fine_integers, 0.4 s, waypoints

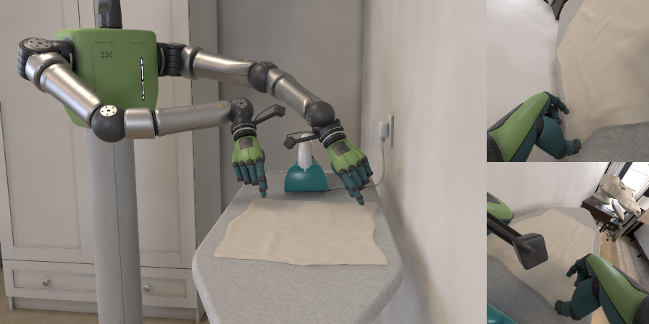R 631 108 916, 18 19 -97, 73 -69 0, 33, tips 15 14 125, 15 80 126, 6 43 74, -10 40 66, -22 39 60. L 803 252 906, 22 34 -91, -82 57 1, 34, tips 15 -13 124, 15 -81 125, 6 -44 74, -10 -40 66, -21 -39 60. Camera 1581 -724 1219, -76 62 -18, 63 78 -1
63063,10818,91641,-27707,-11935,-3611,3258,1533,1398,12481,1496,7962,12553,628,4349,7401,-975,4005,6596,-2151,3900,5953,80280,25215,90579,-12840,24448,2908,3431,1530,-1306,12445,1536,-8113,12529,625,-4361,7439,-992,-4011,6603,-2092,-3911,5991

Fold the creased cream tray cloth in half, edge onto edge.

63102,10914,91426,-27736,-11926,-3660,3299,1545,1349,12483,1555,8020,12565,629,4351,7413,-977,4008,6607,-2130,3902,5963,80369,25159,90273,-12801,24420,2888,3411,1533,-1278,12444,1539,-8138,12530,600,-4365,7487,-937,-4017,6607,-2060,-3914,6000
